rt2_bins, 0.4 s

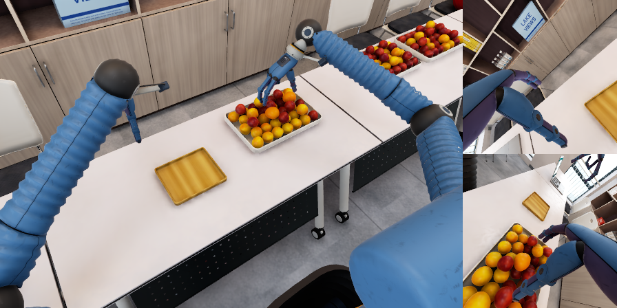R 778 -386 905, -3 -3 -100, 8 100 -4, 116, tips 15 -27 139, 24 111 142, 6 111 142, -9 31 71. L 782 163 1039, 0 0 -100, -100 0 0, 116, tips 15 27 139, 24 -111 142, 6 -111 142, -9 -31 71. Camera 127 282 1659, 52 -37 -77, -55 -84 4

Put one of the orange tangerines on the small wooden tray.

0 136 131 126 133 123 141 0 128 128 128 128 128 128 128 128 128 128 128 128 128 128 128 128 128 128 0 128 128 128 128 128 128 128 128 128 128 128 128
